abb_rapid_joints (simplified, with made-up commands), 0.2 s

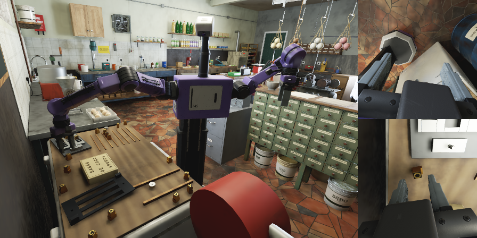R joints 119 34 -69 76 75 -75 59, 262 -739 79, -1 0 -100, -71 70 1, 40. L joints 170 56 36 112 -10 -118 138, 401 290 338, 1 0 -100, 87 -50 1, 94. Torso joints 755. Base. Camera 1165 -367 562, -92 19 -36, 19 98 3
T_ROB_R: MoveAbsJ [118.7,33.6,-69.5,75.7,74.7,-75.1,59.5], v10, fine, tool0;
T_ROB_R: g_MoveTo 40.2;
T_ROB_L: MoveAbsJ [169.8,55.8,36.2,111.5,-10.1,-118.3,138.0], v10, fine, tool0;
T_ROB_L: g_MoveTo 94.0;
Set_torso [754.6];
Set_base [0.0,0.0,0.0];

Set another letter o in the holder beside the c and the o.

T_ROB_R: MoveAbsJ [118.0,34.1,-68.6,75.6,74.8,-74.2,59.0], v40, fine, tool0;
